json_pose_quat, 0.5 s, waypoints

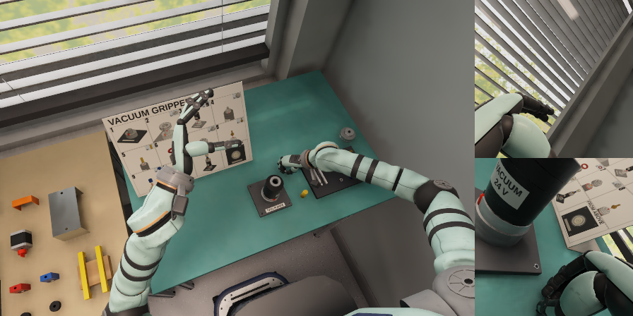R 496 -212 12, 0 -1 -100, 70 71 -1, 5, tips 13 29 105, 17 46 105, 3 46 106. L 446 44 540, 15 -98 12, -93 -18 -31, 81, tips 13 10 103, 18 -89 104, 3 -89 105. Base. Camera 182 134 953, 40 -19 -90, -35 -93 4
{"right": {"position": [0.496, -0.212, 0.012], "rotation": [0.000, -0.381, -0.925, 0.004], "gripper": 0.005, "thumb": [0.013, 0.029, 0.105], "index": [0.017, 0.046, 0.105], "middle": [0.003, 0.046, 0.106]}, "left": {"position": [0.446, 0.044, 0.540], "rotation": [0.388, 0.429, -0.507, 0.639], "gripper": 0.081, "thumb": [0.013, 0.010, 0.103], "index": [0.018, -0.089, 0.104], "middle": [0.003, -0.089, 0.105]}, "base": [0.000, 0.000, 0.000]}

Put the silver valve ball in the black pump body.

{"right": {"position": [0.495, -0.209, 0.040], "rotation": [0.000, -0.381, -0.925, 0.002], "gripper": 0.000, "thumb": [0.013, 0.037, 0.103], "index": [0.017, 0.042, 0.104], "middle": [0.004, 0.043, 0.104]}, "left": {"position": [0.447, 0.044, 0.539], "rotation": [0.389, 0.429, -0.506, 0.639]}}
